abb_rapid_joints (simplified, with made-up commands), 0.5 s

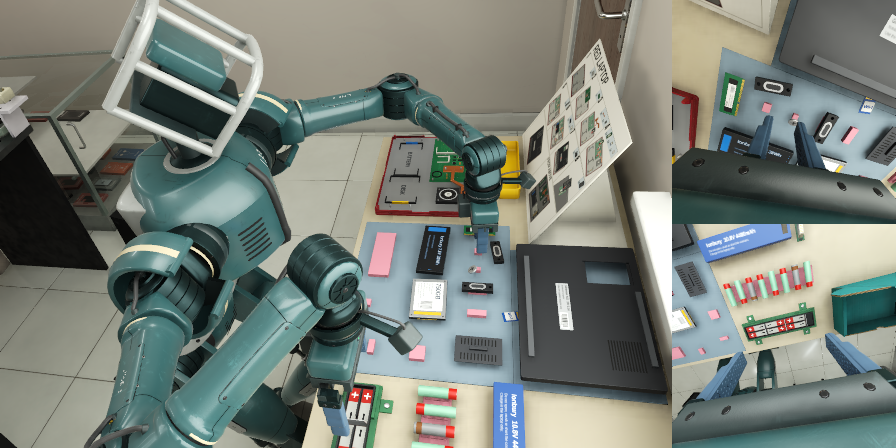R joints 114 70 -81 114 -68 115 -131, 351 -325 254, -1 0 -100, 0 -100 0, 110. L joints 87 32 -86 88 87 -93 64, 506 140 68, 0 0 -100, 13 -99 0, 31. Torso joints 266. Base. Camera 507 -690 866, -26 71 -66, 97 21 -15
T_ROB_R: MoveAbsJ [114.0,70.5,-81.5,113.7,-68.3,114.9,-131.2], v10, fine, tool0;
T_ROB_R: g_MoveTo 110.0;
T_ROB_L: MoveAbsJ [86.7,32.3,-85.7,88.5,87.3,-92.6,63.6], v10, fine, tool0;
T_ROB_L: g_MoveTo 30.9;
Set_torso [266.1];
Set_base [0.0,0.0,0.0];

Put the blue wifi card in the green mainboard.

T_ROB_R: MoveAbsJ [113.8,70.6,-81.6,113.8,-68.4,114.7,-131.3], v10, fine, tool0;
T_ROB_L: MoveAbsJ [86.9,10.3,-85.4,64.9,85.7,-92.8,65.5], v300, fine, tool0;
Set_torso [267.2];
Set_base [-0.1,0.0,0.0];
